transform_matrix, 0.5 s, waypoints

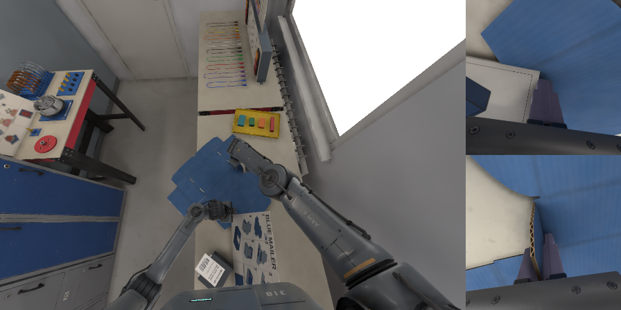R 523 -47 20, -6 7 -100, -68 73 9, 7. L 253 -11 33, -4 -38 -93, 100 -2 -3, 0. Base. Head -4 67. Camera 218 -4 924, 39 -3 -92, -7 -100 0
right matrix: -0.730 -0.682 -0.057 0.523 -0.684 0.726 0.067 -0.047 -0.004 0.087 -0.996 0.020; gripper: 0.007
left matrix: 0.008 0.999 -0.039 0.253 0.927 -0.022 -0.375 -0.011 -0.376 -0.033 -0.926 0.033; gripper: 0.000
base: 0.000 0.000 0.000
head: -0.072 1.174

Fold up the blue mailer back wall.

right matrix: -0.733 -0.679 -0.044 0.527 -0.680 0.731 0.053 -0.050 -0.004 0.069 -0.998 0.021; gripper: 0.000
left matrix: 0.007 0.998 -0.059 0.244 0.928 -0.029 -0.371 -0.011 -0.372 -0.052 -0.927 0.030
